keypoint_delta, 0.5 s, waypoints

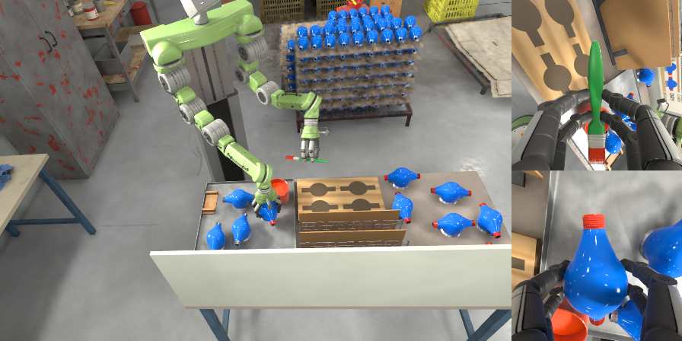R -103 1303 965, 0 100 0, -97 0 -26, 69, tips 19 -44 146, 18 41 146, -18 41 146, -18 -44 146. L 107 1163 1134, -9 81 -58, -42 -56 -71, 12, tips 18 12 146, 18 -16 146, -18 -11 145, -18 11 145. Base. Camera 1396, -9 73 68, 99 12 0

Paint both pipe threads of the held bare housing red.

R499516500486500497515500504t499536491i506449479m506449479r506555480 L500500500505506509495493492t500468480i500546467m500544467r500458469 B500500500
